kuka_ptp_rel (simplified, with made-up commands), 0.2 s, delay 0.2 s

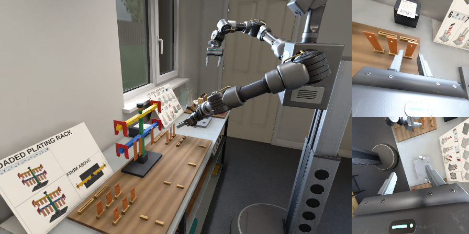R joints 130 44 -125 86 -68 44 50, 560 -338 477, 4 38 -92, 100 -8 1, 76. L joints 62 0 -102 62 -12 -59 112, 690 -18 110, 82 -1 -57, -1 -100 0, 37. Torso joints 850. Base. Camera 260 1186 654, 33 -87 -36, -93 -36 1

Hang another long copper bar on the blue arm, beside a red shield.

R: PTP_REL {A1 0.03, A2 0.00, A3 0.06, A4 0.10, A5 0.00, A6 -0.05, A7 0.11}
L: PTP_REL {A1 -0.65, A2 -1.79, A3 -0.30, A4 -5.34, A5 1.07, A6 3.41, A7 -0.91}
L: GRIP(40.5)
